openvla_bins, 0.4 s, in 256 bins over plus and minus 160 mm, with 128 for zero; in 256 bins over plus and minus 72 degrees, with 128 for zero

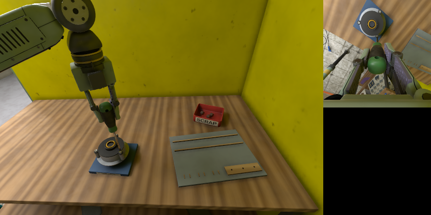R -152 16 434, 6 81 59, 87 -33 37, 31. Base. Camera 511, -6 -81 -58

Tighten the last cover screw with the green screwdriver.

129 130 130 124 67 84 46 128 128 128
